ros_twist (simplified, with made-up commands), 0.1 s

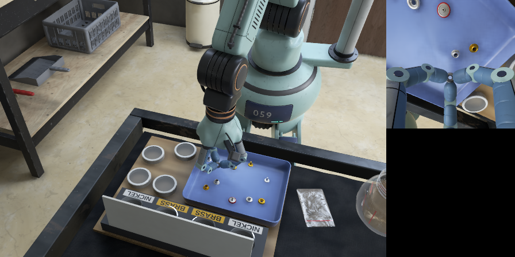R 396 -125 41, 0 0 -100, -9 -100 0, 9, tips 0 -13 132, 11 6 132, -11 6 131. Base. Camera 982 -84 668, -74 -12 -66, -16 99 0

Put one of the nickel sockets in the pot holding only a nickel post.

twist: {linear: {x: 0.105, y: -0.117, z: 0.044}, angular: {x: 0.00, y: -0.01, z: 1.22}}
gripper: {position: 0.000}
thumb: {thumb_x: 0.000, thumb_y: 0.010, thumb_z: -0.007}
index: {index_x: -0.001, index_y: -0.001, index_z: -0.009}
middle: {middle_x: 0.000, middle_y: 0.000, middle_z: 0.000}
cmd_vel: {linear: {x: 0.000, y: 0.000}, angular: {z: 0.00}}
